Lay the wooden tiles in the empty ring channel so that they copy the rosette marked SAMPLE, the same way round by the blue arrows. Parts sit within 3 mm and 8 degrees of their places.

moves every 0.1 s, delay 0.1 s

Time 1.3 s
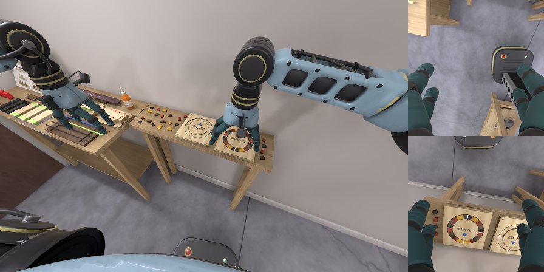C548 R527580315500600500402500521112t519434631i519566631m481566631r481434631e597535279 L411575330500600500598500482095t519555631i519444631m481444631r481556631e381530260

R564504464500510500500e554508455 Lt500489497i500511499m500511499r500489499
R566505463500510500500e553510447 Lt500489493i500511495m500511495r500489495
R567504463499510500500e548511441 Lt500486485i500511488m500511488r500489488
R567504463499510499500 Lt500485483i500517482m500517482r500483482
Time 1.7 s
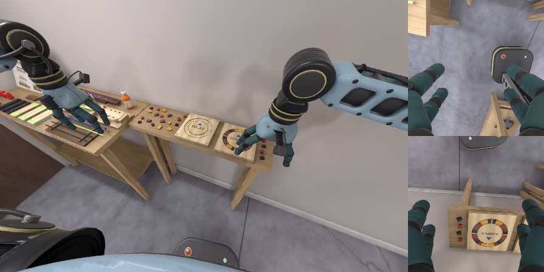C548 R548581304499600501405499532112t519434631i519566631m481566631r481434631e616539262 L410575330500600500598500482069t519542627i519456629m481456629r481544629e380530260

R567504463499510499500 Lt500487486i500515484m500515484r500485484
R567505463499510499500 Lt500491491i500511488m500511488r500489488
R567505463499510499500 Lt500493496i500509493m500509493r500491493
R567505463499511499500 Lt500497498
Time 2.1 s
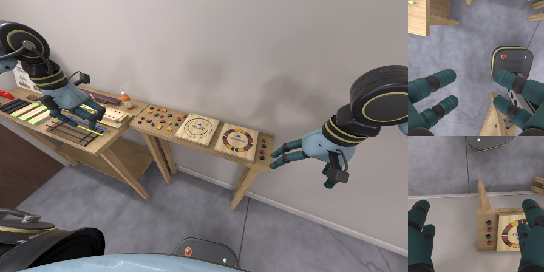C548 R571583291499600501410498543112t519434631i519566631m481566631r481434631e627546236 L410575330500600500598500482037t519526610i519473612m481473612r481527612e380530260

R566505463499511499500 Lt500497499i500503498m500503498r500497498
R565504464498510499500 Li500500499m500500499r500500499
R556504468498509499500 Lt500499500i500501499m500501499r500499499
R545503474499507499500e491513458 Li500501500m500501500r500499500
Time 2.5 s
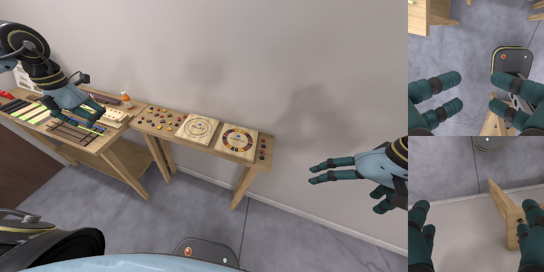C548 R593585279499600501415498553112t519434631i519566631m481566631r481434631e627552211 L410575330500600500598500482029t519522609i519476609m481477609r481523609e380530260

R528502484e493510475
Re497506490
hold
hold
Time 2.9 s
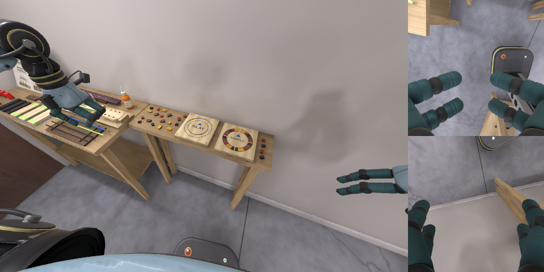C548 R603585274499600500418499557112t519434631i519566631m481566631r481434631e625554205 L410575330500600500598500482028t519522609i519478609m481478609r481522609e380530260

hold
hold
hold
R500499498
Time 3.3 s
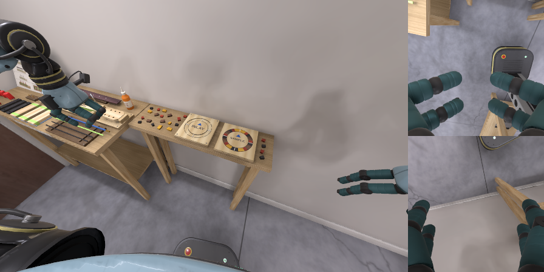C548 R603585274500600500418500557112t519434631i519566631m481566631r481434631e625554205 L410575330500600500598500482028t519522609i519478609m481478609r481522609e380530260

R500499498 L500499498
hold
hold
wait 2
B505504497
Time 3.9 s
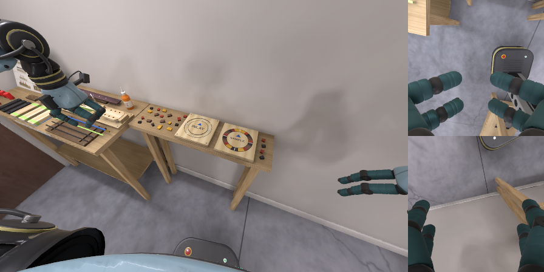C548 R603585274500600500418500557112t519434631i519566631m481566631r481434631e625555205 L410575330500600500598500482028t519522609i519478609m481478609r481522609e380530260

B513512493
R499500501 B522520488
B531527484
B538533480
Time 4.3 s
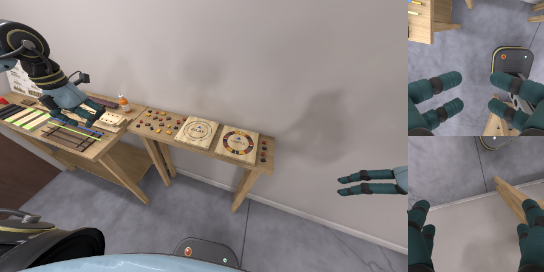C548 R602585274499600501418499557112t519434631i519566631m481566631r481434631e625555207 L410574330500600500598500482028t519522609i519478609m481478609r481522609e379530262

L498502503 B543537478
B546540476
B547541475
B547541475
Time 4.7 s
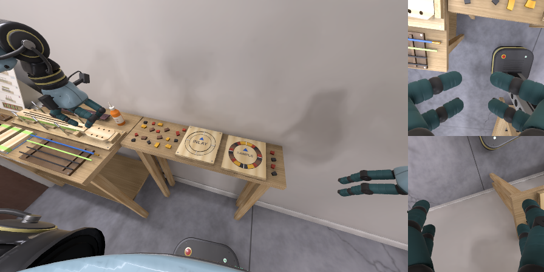C548 R603585274500600500418500557112t519434631i519566631m481566631r481434631e625555205 L410575330500600500598500482028t519522609i519478609m481478609r481522609e380530260

B545539476
B540535478
B534529482
B526523486
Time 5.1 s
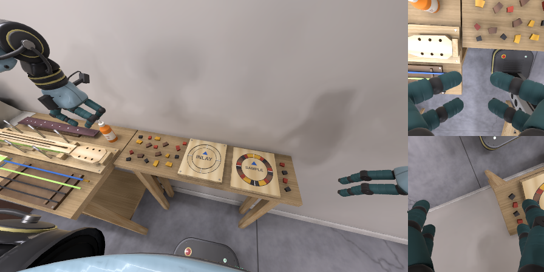C549 R603585273500600500418500557112t519434631i519566631m481566631r481434631e627554202 L411575329500600499598500482028t519522609i519478609m481478609r481522609e382530256

B518516490
B509508495
hold
hold
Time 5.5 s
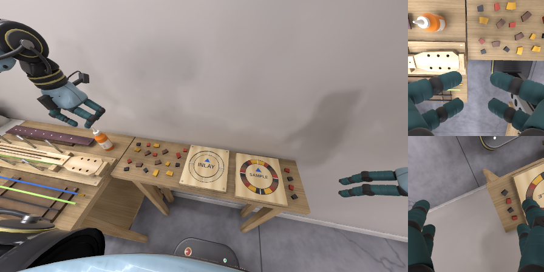C548 R603585273500600500418500557112t519434631i519566631m481566631r481434631e626555203 L411575329500600500598500482028t519522609i519478609m481478609r481522609e381530259

hold
hold
hold
hold
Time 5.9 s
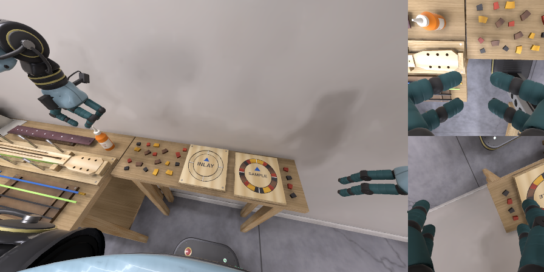C548 R603585274500600500418500557112t519434631i519566631m481566631r481434631e625555205 L410575330500600500598500482028t519522609i519478609m481478609r481522609e380530260

hold
hold
hold
L500503499500501499500
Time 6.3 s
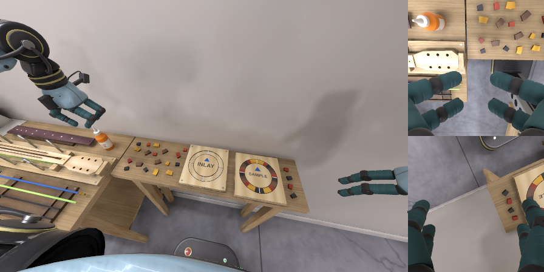C548 R603585274500600500418499557112t519434631i519566631m481566631r481434631e625555205 L410574330500600500598500482028t519522609i519478609m481478609r481522609e380530260

L499511499500504498500
L500521498500509497500
L503532496500514495500
L510542495500520493500e493528500
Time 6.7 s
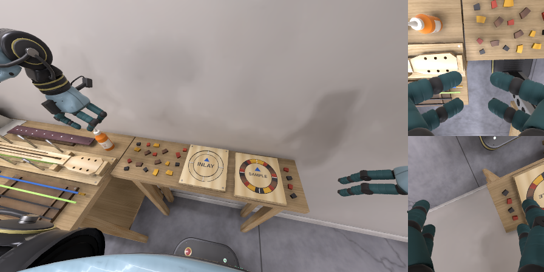C548 R603585274499600500418500557112t519434631i519566631m481566631r481434631e625555205 L411581329504600499596496474028t519522609i519478609m481478609r481522609e378535260

L520550496500526492500e494534505
L533555496501533490500e495541510
L548556496503539490500e500543518
L563553495505545490500e504542523
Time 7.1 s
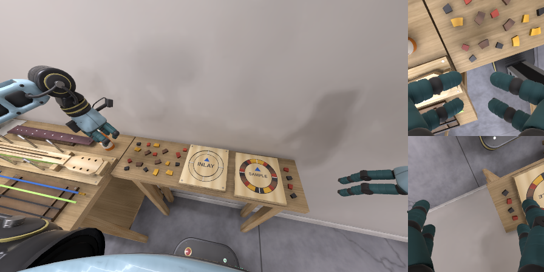C548 R603585274500600500418500557112t519434631i519566631m481566631r481434631e625555205 L421599328514599497579487441028t519522609i519478609m481478609r481522609e377548263

L572548492506549490500e509541530
L577541488508551491500e513531533
L576533485509551493500e516520536
L570525482510550495500e518511536
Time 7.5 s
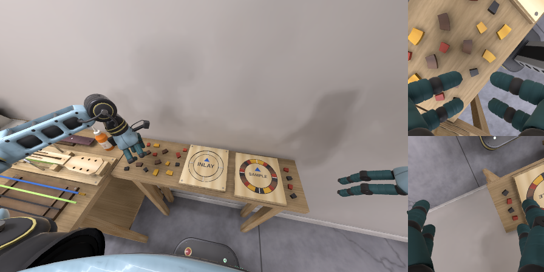C548 R603585274500600500418500557112t519434631i519566631m481566631r481434631e625555205 L446615325521598494531487406028t519522609i519478609m481478609r481522609e381561274

L560519480510546497500e518506533
L548514480509539498500e517502528
L535510483507531498500e515500522
L522507487505521499500e509498514
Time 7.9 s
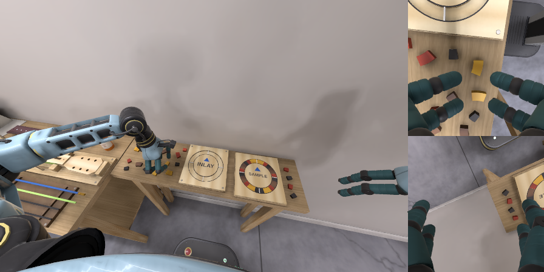C548 R603585274500600500418500557112t519434631i519566631m481566631r481434631e625555205 L464621318520598494481498402028t519522609i519478609m481478609r481522609e387562284

L511504492503512499500
hold
hold
hold
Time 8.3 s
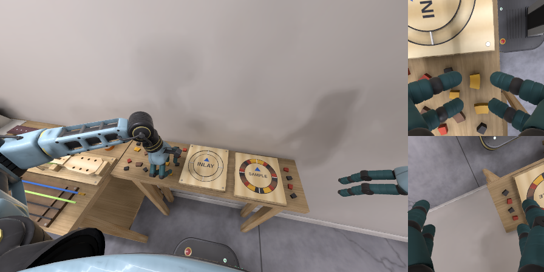C548 R603585274500600500418500557112t519434631i519566631m481566631r481434631e625555205 L468622317520598494471500404028t519522609i519478609m481478609r481522609e388562286

hold
hold
hold
L499500500
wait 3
L503518499500501500500
L506535499
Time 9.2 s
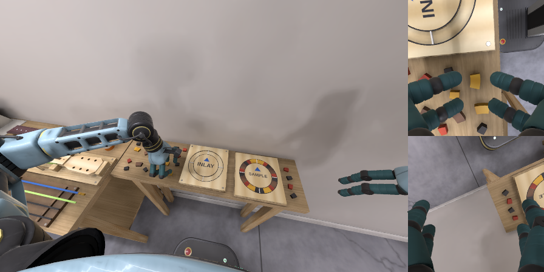C548 R603585274500600500418499557112t519434631i519566631m481566631r481434631e625555205 L467622317520598494471500404028t519522609i519478609m481478609r481522609e388562286

L506537499
L503527499
hold
L499505498
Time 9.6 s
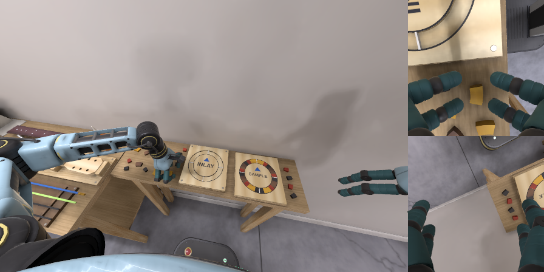C548 R603585274499600500418500557112t519434631i519566631m481566631r481434631e625555205 L469633317520598493470500405028t519522609i519478609m481478609r481522609e390566288

hold
hold
hold
hold
L500502499
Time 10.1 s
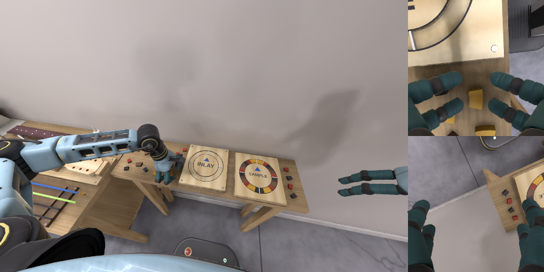C548 R603585274499600500418499557112t519434631i519566631m481566631r481434631e625555205 L469634317520598494470500405028t519522609i519478609m481478609r481522609e390566288

L500504499
L500506499
L499506500
L499506500
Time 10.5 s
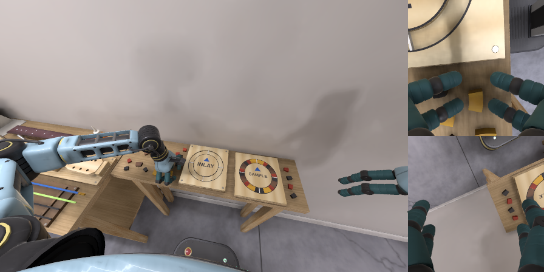C548 R603585274499600500418499557112t519434631i519566631m481566631r481434631e625555205 L469636317520598494470500405028t519522609i519478609m481478609r481522609e391567288

L499505500
L500505499
L500505499
L500505499
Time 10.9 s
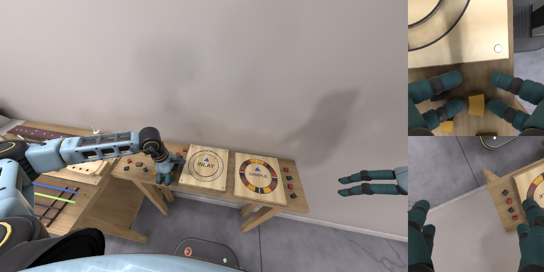C548 R603585274500600500418499557112t519434631i519566631m481566631r481434631e625555205 L469638317520598494470500405028t519522609i519478609m481478609r481522609e391567288

L499499499
hold
Lr500500501
hold
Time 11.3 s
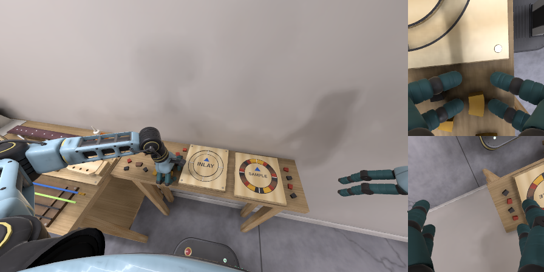C548 R603585274499600500418500557112t519434631i519566631m481566631r481434631e625555205 L469638317520598494470500405028t519522609i519478609m481478609r481522609e391567288

hold
L500500499
L500499499
L500496499
L500495499
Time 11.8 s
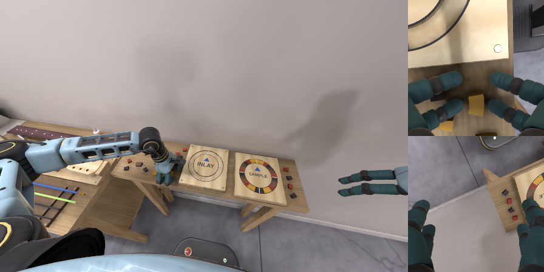C548 R603585274499600500418499557112t519434631i519566631m481566631r481434631e625555205 L469637317520598494470500405028t519522609i519478609m481478609r481522609e391567288

hold
L499498499
hold
hold
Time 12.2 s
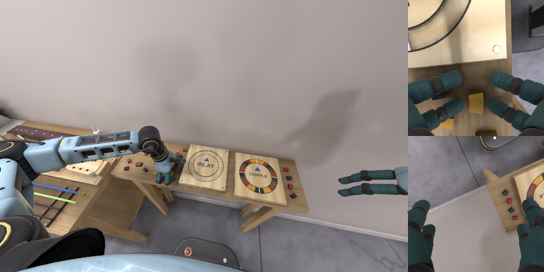C548 R603585274499600500418499557112t519434631i519566631m481566631r481434631e625555205 L469636317520598494470500405028t519522609i519478609m481478609r481522609e391567288

Lt500497500i500504500m500504500r500496500
Lt500495500i500505500m500505500r500495500
Lt500495500i500505500m500505500r500495500
Lt500495500i500505500m500505500r500495500
Lt500495500i500505500m500505500r500495500
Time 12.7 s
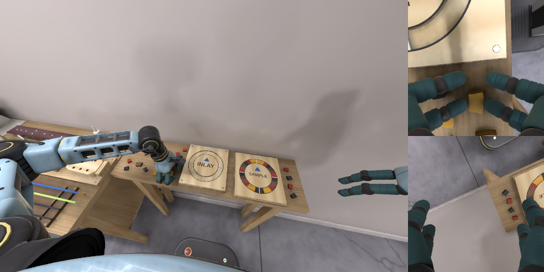C548 R603585274499600500418499557112t519434631i519566631m481566631r481434631e625555205 L469636317520598494470500405018t519517609i519483609m481483609r481517609e391567288

Lt500495500i500505500m500505500r500495500
Lt500495500i500505500m500505500r500495500
Lt500495500i500505500m500505500r500495500
Lt500495500i500505500m500500499r500500499
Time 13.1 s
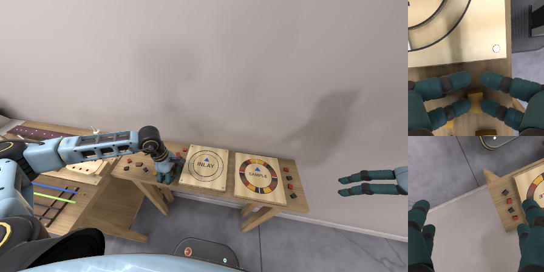C548 R603585274499600500418499557112t519434631i519566631m481566631r481434631e625555205 L469636317520598494470500405006t519511609i519489609m481487610r481512610e391567288

Lt500495500i500505500m500499499r500501499
Lt500495500i500505500m500499499
Lt500500499i500500499m500501500r500499500
Lt500500498i500502497m500504498r500496498
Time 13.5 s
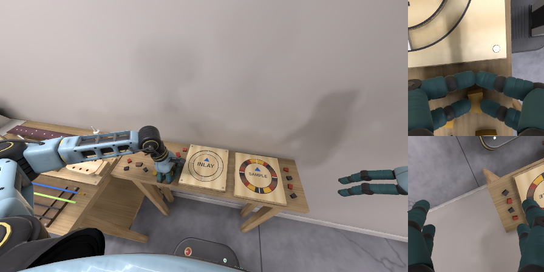C548 R603585274499600500418499557112t519434631i519566631m481566631r481434631e625555205 L469636317520598494470500405000t519506609i519492610m481487609r481513609e391567288

L500498499t500500499i500501498m500503499r500497499
L500496499t500498499i500503498m500504498r500496498
L501488500500497500500
L502479502500492500500t500499499m500504498r500496498
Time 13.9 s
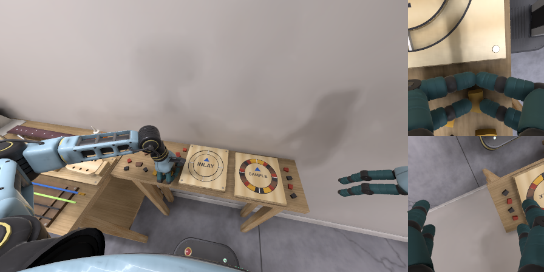C548 R603585274499600500418500557112t519434631i519566631m481566631r481434631e625555205 L469635317520598494471500404000t519506608i519493608m481488609r481512609e391566288

L504474505500483500500t500501500i500501500m500503499r500497499
L506475508500474500500t500501500
L508483512500463500500t500499500
L510491515500456500500i500501499m500503498r500497498
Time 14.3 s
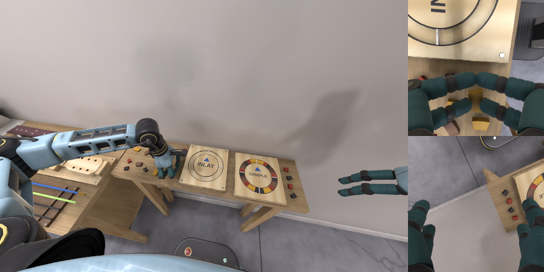C548 R603585274500600500418499557112t519434631i519566631m481566631r481434631e625555205 L471627320521598500499500400000t519507608i519493608m481488609r481512609e391565289

L510497516500451500500t500497498i500504497m500506496r500494496
L510499516501449500500t500499499i500502498m500504497r500496497
L508499515501448500500i500501499m500503498r500497498
L507499514501448500500e514505513
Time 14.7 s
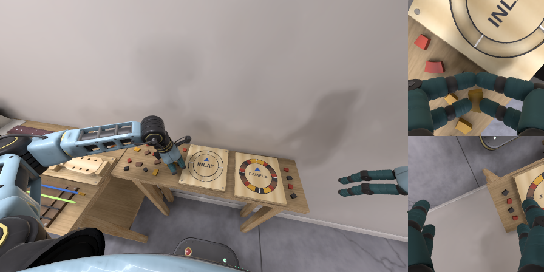C548 R603585274500600500418500557112t519434631i519566631m481566631r481434631e625555205 L475626326517598511555500417000t519506608i519493608m481488609r481512609e394567292

L506500514501449500500e515504514
L506500513501449500500
L505499512501448500500
L504499511501448500500
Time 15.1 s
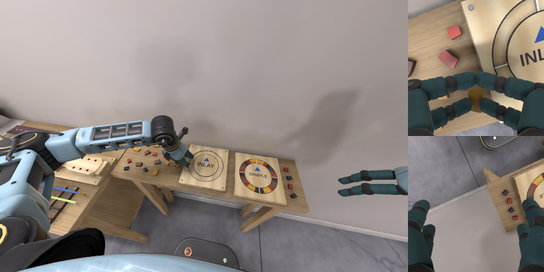C548 R603585274500600500418500557112t519434631i519566631m481566631r481434631e625555205 L477626331507598519594500465000t519506608i519493608m481488609r481512609e400569297

L504499509501448500500
L504500508501449500500
L504500507501449500500
L504500506501449500500
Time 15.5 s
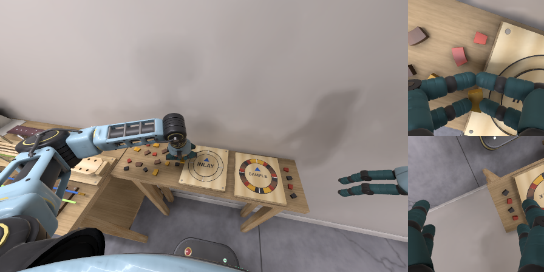C548 R603585274500600500418500557112t519434631i519566631m481566631r481434631e625555205 L478626334494598520597500526000t519506608i519493608m481488609r481512609e408572302

L505500504500448500500
L506499503500448500500
L506499502500448501500
L507500502501449501500e523500510
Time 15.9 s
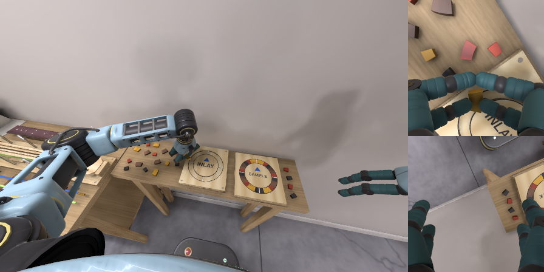C548 R603585274500600500418500557112t519434631i519566631m481566631r481434631e625555205 L480626336484598512563501577000t519506608i519493608m481488609r481512609e416575305

L508500501501449501500e520492511
L509501501501449500500e519489511
L510502500501448500500e519490510
L512504500501449500500e517494507
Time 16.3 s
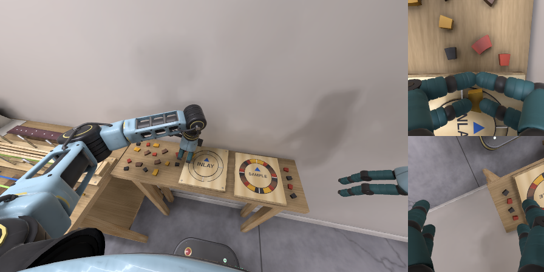C548 R603585274500600500418500557112t519434631i519566631m481566631r481434631e625555204 L484627336478598499499500600000t519506608i519493608m481488609r481512609e423573308

L512505500501451500500e517499505
L512505501500454500500
L510505500500461500500
L508504500500470499500
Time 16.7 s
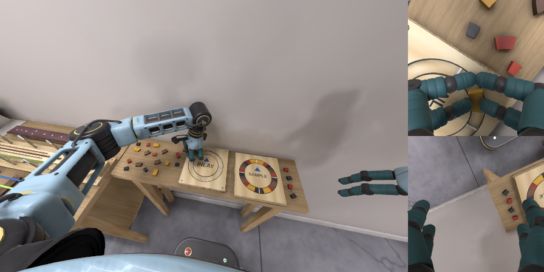C548 R603585274499600500418499557112t519434631i519566631m481566631r481434631e625555204 L488629336481598490453500588000t519506608i519493608m481488609r481512609e428573310

L505502500501482499500
hold
L500500499500497500500
L499500499500499500500
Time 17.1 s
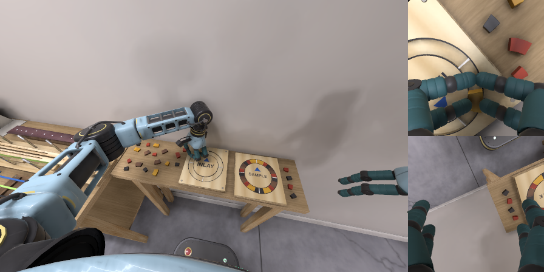C548 R603585274499600500418499557112t519434631i519566631m481566631r481434631e625555204 L489629336483598487439500579000t519506608i519493608m481488609r481512609e430574310

hold
hold
L498501499500499500500
L497502498500498500500
L497504498
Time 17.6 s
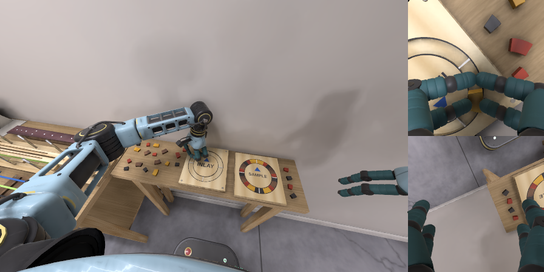C548 R603585274499600500418499557112t519434631i519566631m481566631r481434631e625555204 L489630336483598487438500578000t519506608i519493608m481488609r481512609e429575309

L497505499500499500500
L498505499
L499505499
L500503498
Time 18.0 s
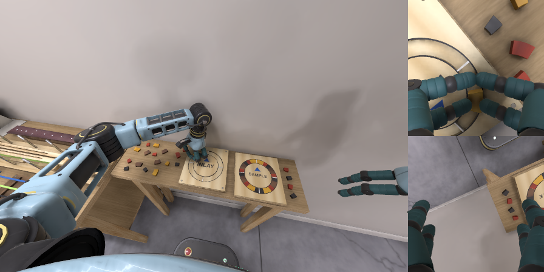C548 R603585274499600500418499557112t519434631i519566631m481566631r481434631e625555204 L489632336483598486437500578000t519506608i519493608m481487609r481512609e429575309

L501502498
L499502499m500503498
L498501501
L498501500
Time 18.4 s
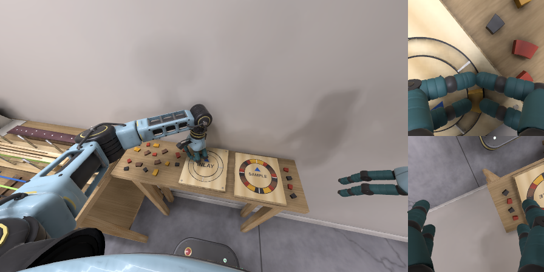C548 R603585274499600500418499557112t519434631i519566631m481566631r481434631e625555204 L489633336483598486437500578000t519506608i519493608m481487609r481512609e429576309

L499501499
hold
hold
L499500499
L499499499t500502500i500499500m500501499r500499499
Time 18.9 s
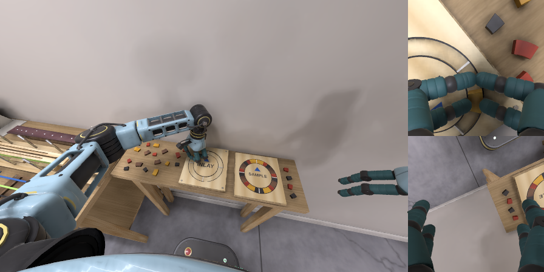C548 R603585274499600500418499557112t519434631i519566631m481566631r481434631e625555204 L489633336483598487437500578000t519506608i519493608m481487609r481512609e429576309

L499496499t500506501i500495501m500499500r500501500
L498493499t500508501i500493501m500498500r500503500
L493485498500497500500i500493501
L486480496500494500500m500498500e486488501
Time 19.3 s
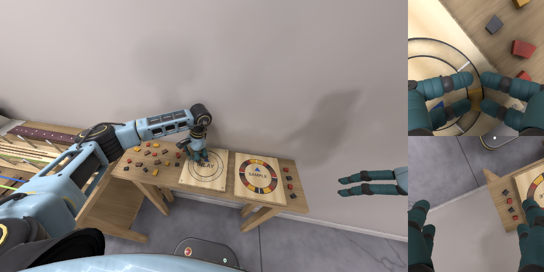C548 R603585274499600500418499557112t519434631i519566631m481566631r481434631e625555204 L488630336483598486436500577010t519514609i519487609m481486609r481514609e428575309

L473483492500489500500e473486497
L461491489500484500500e462489491
L448497485499479500500
L438499483499475500500
